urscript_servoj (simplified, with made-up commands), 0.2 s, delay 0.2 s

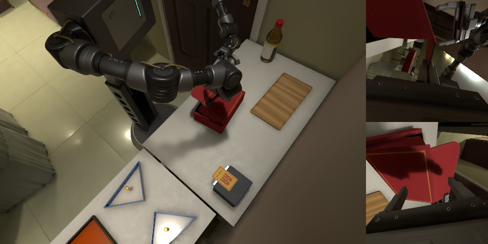R joints 88 0 -110 56 -64 43 66, 530 15 190, -42 37 -83, -90 -1 45, 100. L joints 53 48 -97 85 1 58 -35, 455 152 171, -11 -99 0, 12 -1 99, 3. Torso joints 918. Base. Camera 739 -523 1005, -30 35 -89, 87 47 -10
right: servoj([1.5334, -0.0034, -1.9244, 0.9784, -1.1215, 0.7435, 1.1577])
right: rq_move(23)
left: servoj([0.9217, 0.8316, -1.6897, 1.4790, 0.0122, 1.0104, -0.6114])
left: rq_move(249)
set_torso([0.918])
set_base([0.000, 0.000, 0.0000])

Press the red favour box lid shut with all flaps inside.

right: servoj([1.4200, -0.0635, -1.8547, 0.8634, -1.0822, 0.7291, 1.2611])
left: servoj([0.9219, 0.8302, -1.6958, 1.4764, 0.0192, 1.0115, -0.6334])
left: rq_move(254)
